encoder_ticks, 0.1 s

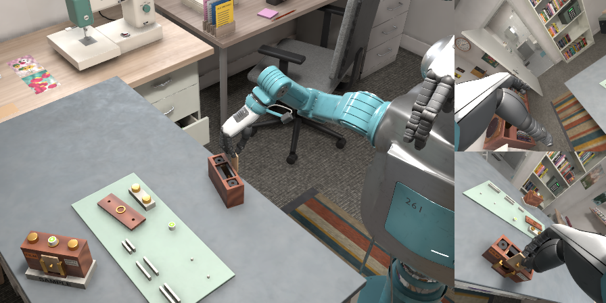R joints -32 41 82 143 66 -97 21, 264 -511 139, 1 -7 -100, 90 -43 4, 0, tips 15 39 124, 23 53 126, 7 53 126. L joints 164 -17 -52 12 62 -114 29, 437 7 614, 11 0 -99, -99 0 -11, 96, tips 15 12 123, 21 -106 124, 4 -106 125. Torso joints 225. Base. Camera 1042 165 1048, -56 -50 -66, -67 75 -1
1687,2510,2979,3679,2799,942,2284,0,15,39,124,23,53,126,7,53,126,3911,1850,1452,2185,2757,753,2383,96,15,12,123,21,-106,124,4,-106,125,225,0,0,2048

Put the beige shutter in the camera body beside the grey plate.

1684,2489,2956,3682,2777,963,2273,0,17,57,118,21,44,122,6,44,121,3911,1850,1452,2185,2757,753,2383,96,15,12,123,21,-106,124,4,-106,125,225,0,0,2048
